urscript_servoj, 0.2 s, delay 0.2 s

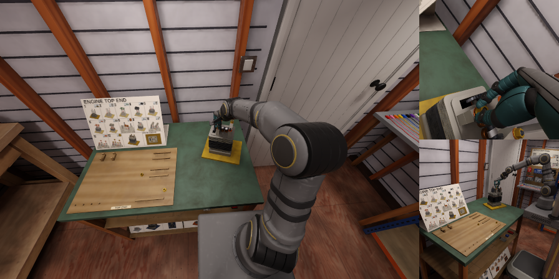R joints 19 16 29 105 -9 24 0, 542 80 229, 0 0 -100, 97 23 0, 0, tips 11 29 106, 20 43 105, 5 37 59. Torso joints 577. Base. Camera 16 154 746, 65 -4 -76, -6 -100 0
servoj([0.3276, 0.2851, 0.4994, 1.8374, -0.1630, 0.4143, 0.0054])
rq_move(255)
set_thumb([0.011, 0.029, 0.106])
set_index([0.020, 0.043, 0.105])
set_middle([0.005, 0.037, 0.059])
set_torso([0.577])
set_base([0.000, 0.000, 0.0000])

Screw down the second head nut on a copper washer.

servoj([0.3288, 0.2878, 0.4984, 1.8353, -0.1635, 0.4132, 0.0037])
set_thumb([0.017, 0.042, 0.101])
set_index([0.017, 0.034, 0.100])
set_middle([0.005, 0.037, 0.058])
set_base([0.000, 0.000, -0.0001])
